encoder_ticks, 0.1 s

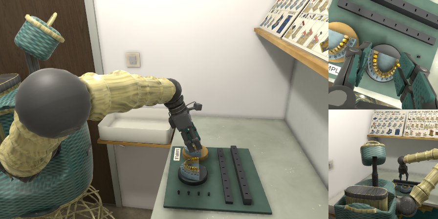R joints 139 38 56 124 -81 -66 79, 647 -98 157, 39 -1 -92, -3 -100 0, 50. Torso joints 492. Base. Camera 555 -885 646, -2 91 -40, 100 0 -4
3633,2480,2689,3459,1126,1300,2950,50,492,0,0,2048

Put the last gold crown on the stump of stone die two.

3658,2500,2699,3459,1202,1256,2932,50,493,0,0,2048
